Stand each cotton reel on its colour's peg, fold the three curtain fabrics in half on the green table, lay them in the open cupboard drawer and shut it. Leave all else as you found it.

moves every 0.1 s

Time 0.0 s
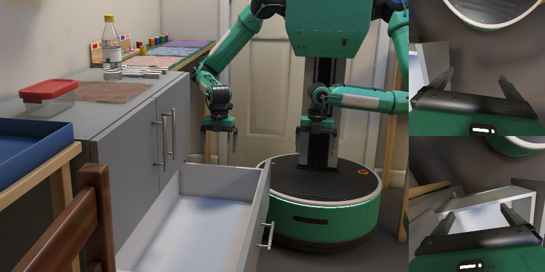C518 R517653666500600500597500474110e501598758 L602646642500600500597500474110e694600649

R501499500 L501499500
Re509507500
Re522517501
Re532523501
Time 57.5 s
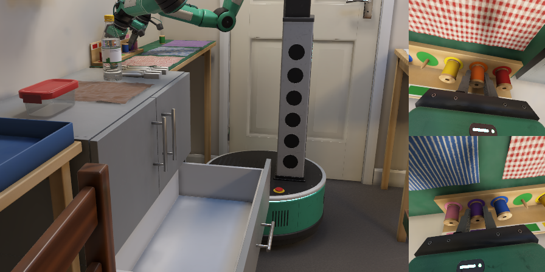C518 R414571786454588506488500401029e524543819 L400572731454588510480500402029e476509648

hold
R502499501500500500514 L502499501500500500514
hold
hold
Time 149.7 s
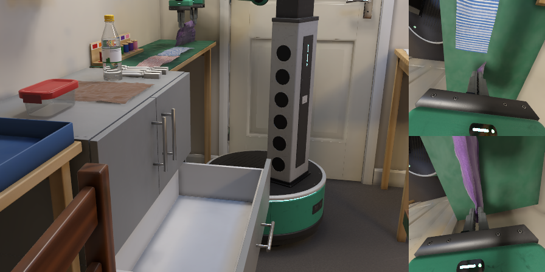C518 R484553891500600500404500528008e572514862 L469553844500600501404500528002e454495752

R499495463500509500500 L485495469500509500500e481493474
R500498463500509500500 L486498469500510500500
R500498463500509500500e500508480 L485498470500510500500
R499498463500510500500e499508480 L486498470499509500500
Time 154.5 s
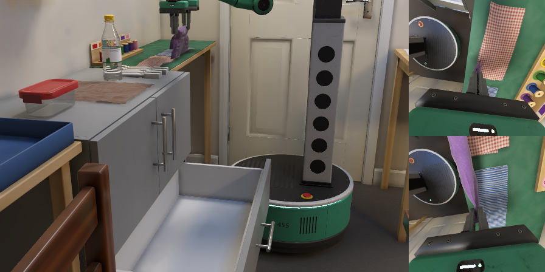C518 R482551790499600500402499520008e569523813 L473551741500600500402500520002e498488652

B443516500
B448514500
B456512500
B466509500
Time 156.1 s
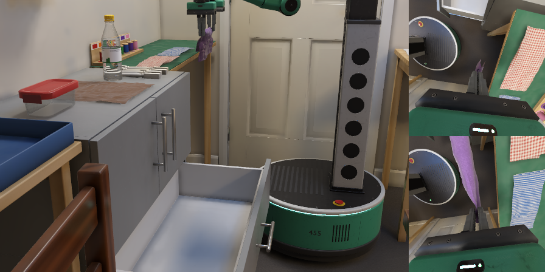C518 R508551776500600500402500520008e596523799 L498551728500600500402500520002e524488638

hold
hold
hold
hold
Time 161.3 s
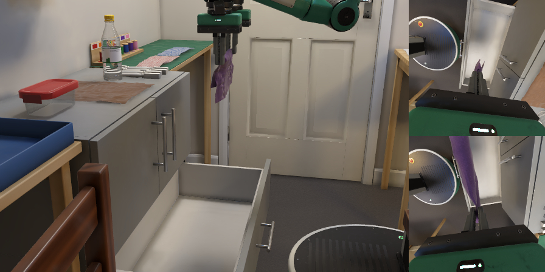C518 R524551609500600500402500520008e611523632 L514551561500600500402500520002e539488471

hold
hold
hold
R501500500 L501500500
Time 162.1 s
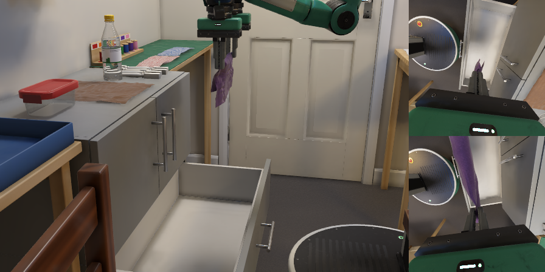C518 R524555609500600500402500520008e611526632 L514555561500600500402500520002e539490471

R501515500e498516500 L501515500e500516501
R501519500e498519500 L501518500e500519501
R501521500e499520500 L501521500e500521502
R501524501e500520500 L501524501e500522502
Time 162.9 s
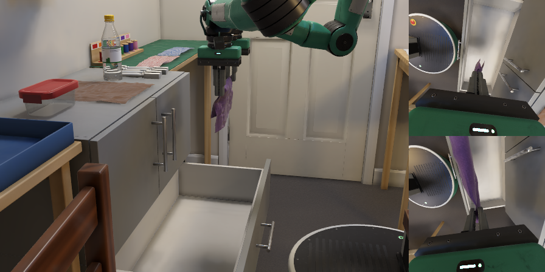C518 R524574609500600500402500520008e612543632 L514573561500600500402500520002e540508471

R501518500e498520500 L501519500e500521501
R501519500e498520500 L501520501e500521501
R501520500e499520500 L501520501e500521501
R501520500e498520500 L501519500e499520501
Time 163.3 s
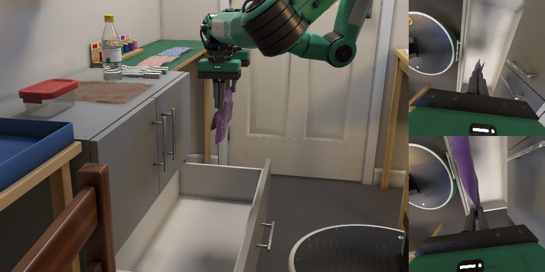C518 R524583609500600500402500520008e612552632 L514582561500600500402500520002e540517471

R501520500e499520500 L501519500e499520501
R501519500e498520500 L501519500e500520501
R501519500e498520500 L501519500e500520501
R501520500e499520500 L500520500e500521501
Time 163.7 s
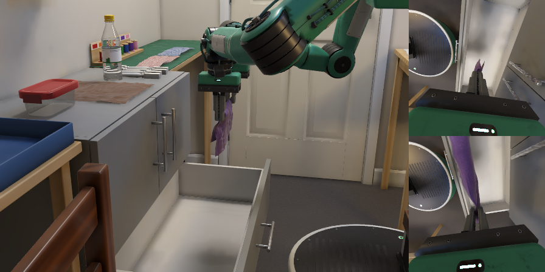C518 R524592609500600500402500520008e612561632 L514591561500600500402500520002e540525471

R501520501e499520500 L500520500e500521501
R501519501e498520500 L501519500e500520501
R501519500e498520500 L501519500e499520501
R501519500e498520500 L501519500e499520501
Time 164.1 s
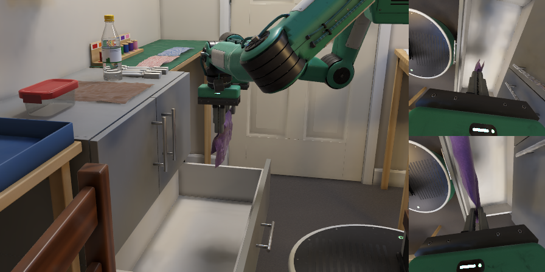C518 R524600609500600500402500520008e612570632 L514600561500600500402500520002e540534471

R501519500e498520500 L501519500e500520501
R500518500e498520500 L501518500e500520501
R500520500e498520499 L501520500e500521501
R501520500e499520499 L501520500e500521501
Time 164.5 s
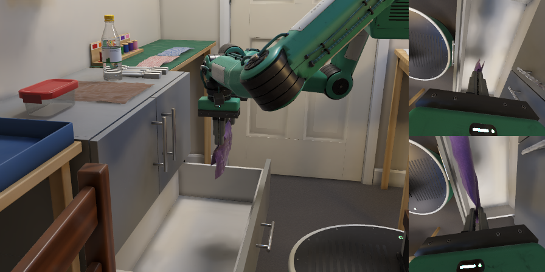C518 R524609609500600500402500520008e612578632 L514609561500600500402500520002e540543471

R501519500e499520500 L501519500e500520501
R501518500e498520500 L501518500e499520501
R501520500e499521500 L501520500e499521501
R501521500e499521500 L500521500e500522501
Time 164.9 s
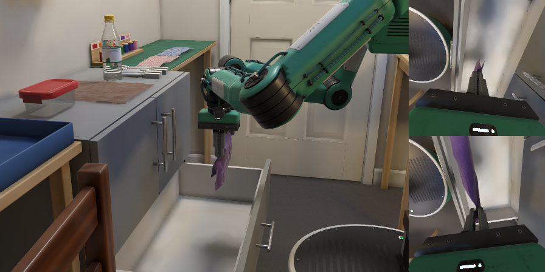C518 R524618609500600500402500520008e612587632 L514618561500600500402500520002e540552471

R501520500e499520500 L500520500e500521501
R501520501e499520500 L501519501e500520501
R501520501e499520500 L501520501e500520501
R500520500e498520500 L501520500e500521501
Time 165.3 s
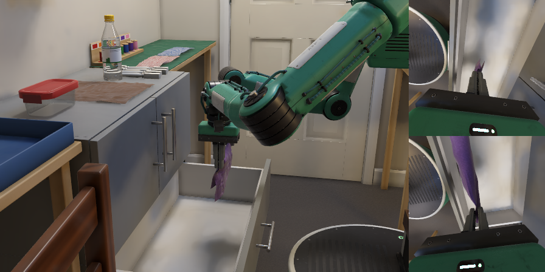C518 R524627609500600500402500520008e612596632 L514627561500600500402500520002e540561471

R500519500e498520500 L501519500e500521500
R501519500e499520500 L501519500e500521501
R501518500e499520500 L500518500e499520501
R501520500e499520500 L500520500e499520501
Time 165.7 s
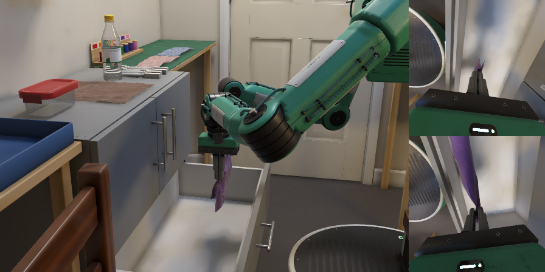C518 R524636609500600500402500520008e612605632 L514636561500600500402500520002e540570471

R500519500e498520500 L501519500e500520501
R501520500e499520500 L501520500e500521501
R501519500e499520500 L501519500e500521501
R501519500e499520500 L501519500e500520501
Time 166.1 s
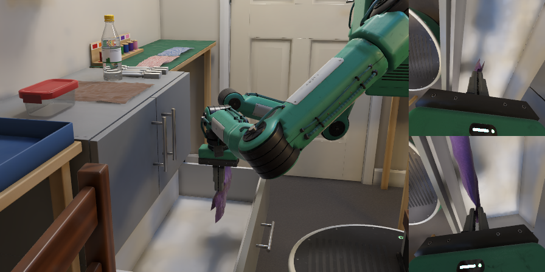C518 R524645609500600500402500520008e612614632 L514644561500600500402500520002e540579471

R500517500e498519500 L500516500e499519500
R500514500e497519500 L500514500e498518500
R501510500e497516500 L501510500e499515500
R501507500e498510500 L501507500e499510501
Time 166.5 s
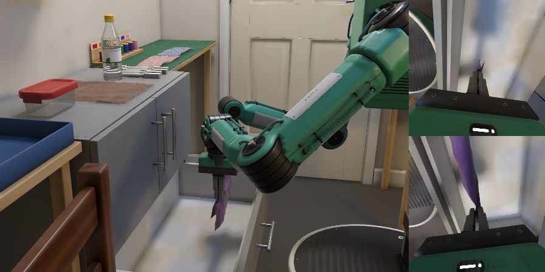C518 R524651609500600500402500520008e611622632 L514650561500600500402500520002e539587471

hold
R500501501 L501501501
hold
R501501500 L501501500
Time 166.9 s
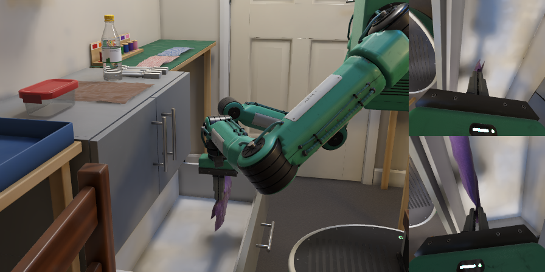C518 R524651609500600500402500520008e611623632 L514651561500600500402500520002e539587471

hold
hold
hold
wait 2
R499501500 L499501500
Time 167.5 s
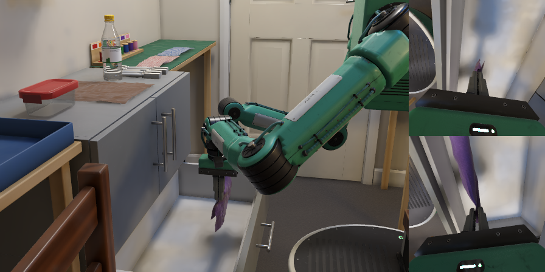C518 R524651609500600500402500520008e611623632 L514651561500600500402500520002e539588471

R497503501 L497502500
R494504501 L494504501
R492506501 L492506501
R491508500 L491508500
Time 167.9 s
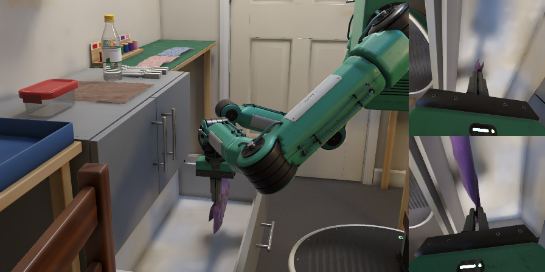C518 R522653609500600500402500520008e609623631 L512653561500600500402500520002e539588472

R490509500 L490510500
R489510501 L489510501
R488510501 L488510501
R489510501 L488509501
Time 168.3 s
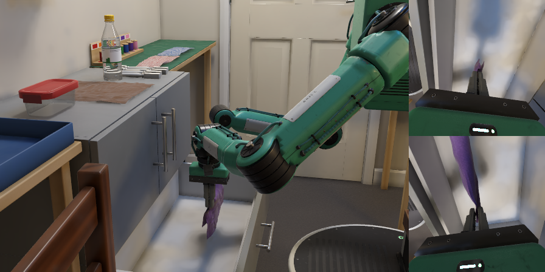C518 R517658609500600500402500520008e606622631 L507658561500600500402500520002e539588474

R489510501 L489509500
R489509501 L489510500
R489509501 L489510501
R489510501 L489510501
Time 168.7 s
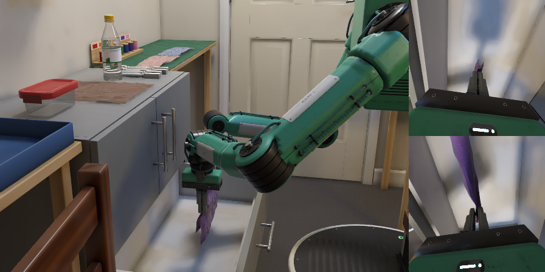C518 R512663610500600500402500520008e602620630 L502662561500600500402500520002e538589477

R488510501 L489509501
R488509501 L488509500
R490510501 L489510500
R492511500 L491511500
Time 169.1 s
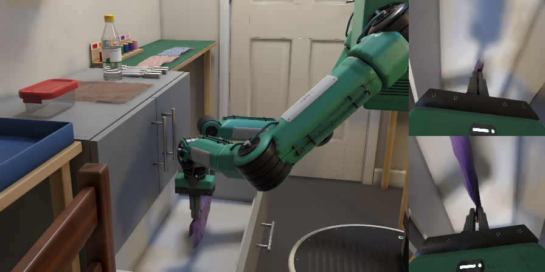C518 R507667610500600500402500520008e598619629 L496667561500600500402500520002e538590480

R494511500 L494512500
R500512499 L500512499
R506513498 L506512498
R509512497 L509512498
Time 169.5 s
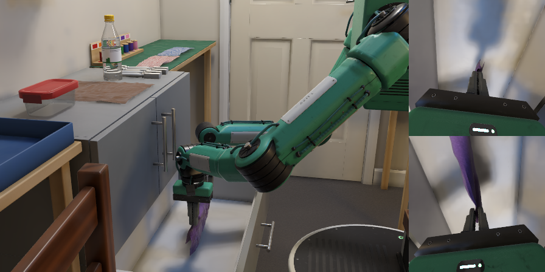C518 R506673609500600500402500520008e598619628 L496673561500600500402500520002e539592482

R510512498 L510512498
R510512499e507503503 L510512498
R510512498 L510511498
R510512498 L510512498
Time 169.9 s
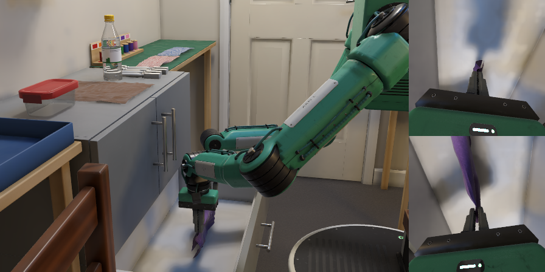C518 R510678608500600500402500520008e602620629 L500678560500600500402500520002e541594481

R510512498 L510512498
R510512498 L510512498
R510512498 L510512498
R509512498 L510512498
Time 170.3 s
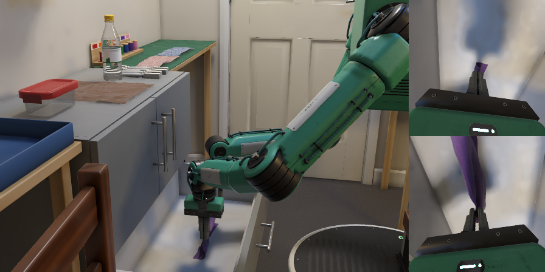C518 R514684607500600500402500520008e605621628 L504684559500600500402500520002e544597481

R509512498 L509511498
R510512498 L509511498
R510512498 L510512498
R510512498 L510512498
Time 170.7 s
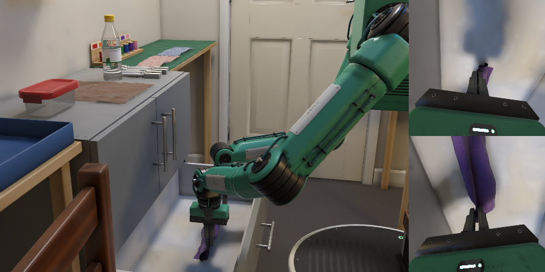C518 R518690607500600500402500520008e609623628 L508689558500600500402500520002e546599481

R510512498 L509512498
R508510499 L508510498
R507508499 L508508498
R505506499 L506506499
